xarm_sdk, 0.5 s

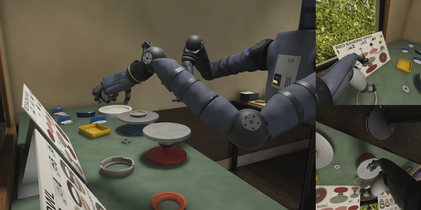R 470 -217 235, 84 23 -49, -53 24 -81, 68, tips 15 5 124, 24 88 126, 6 88 125, -10 40 66, -22 39 60. L 690 -48 243, 12 -55 -82, -99 0 -14, 68, tips 15 -5 124, 24 -88 126, 7 -89 125, -10 -40 66, -21 -39 60. Base. Camera 644 800 434, -12 -96 -24, -99 12 0
right.set_servo_cartesian([470.1, -216.5, 235.3, -120.9, 19.1, -86.0])
right.set_gripper_position(604)
right.move_thumb(15.1, 5.1, 124.4)
right.move_index(23.6, 88.3, 125.6)
right.move_middle(6.1, 88.3, 125.3)
right.move_ring(-9.9, 40.4, 65.8)
right.move_little(-21.6, 39.4, 59.6)
left.set_servo_cartesian([689.7, -48.3, 242.6, -170.6, -33.3, -94.9])
left.set_gripper_position(604)
left.move_thumb(15.2, -5.1, 124.4)
left.move_index(23.8, -88.2, 125.6)
left.move_middle(6.5, -88.6, 125.3)
left.move_ring(-9.9, -40.4, 66.1)
left.move_little(-20.8, -38.9, 59.8)
base.move(0.0, 0.0, 0.0)

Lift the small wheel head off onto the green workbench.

right.set_servo_cartesian([442.4, -171.2, 196.3, -129.4, 3.3, -59.3])
right.set_gripper_position(603)
right.move_thumb(15.2, 4.9, 124.3)
right.move_index(23.6, 87.8, 125.6)
right.move_middle(6.5, 88.4, 125.3)
right.move_ring(-10.0, 40.7, 66.0)
right.move_little(-21.4, 39.4, 59.6)
left.set_servo_cartesian([616.3, -41.6, 189.8, -213.3, -17.9, -60.5])
left.move_thumb(15.2, -5.0, 124.4)
left.move_index(23.8, -87.5, 125.6)
left.move_middle(6.5, -88.7, 125.3)
left.move_ring(-10.0, -40.8, 66.1)
left.move_little(-20.5, -38.8, 59.9)
